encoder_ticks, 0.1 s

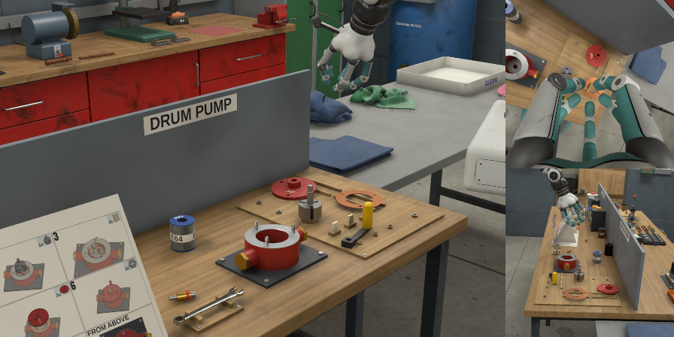R joints 26 8 126 0 18 110, 535 -227 1199, 42 -20 -88, -68 -72 -16, 32, tips 0 -25 147, 23 -7 146, 14 19 146, -14 19 146, -23 -7 146. Torso joints 865. Base. Camera -1 1384 1613, 40 -85 -35, -91 -42 -1
2339,2144,3477,2049,2253,3297,32,0,-25,147,23,-7,146,14,19,146,-14,19,146,-23,-7,146,865,0,0,2048

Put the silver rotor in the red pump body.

2339,2144,3476,2050,2254,3296,33,0,-26,147,24,-8,146,14,20,146,-14,20,146,-24,-8,146,839,0,0,2048
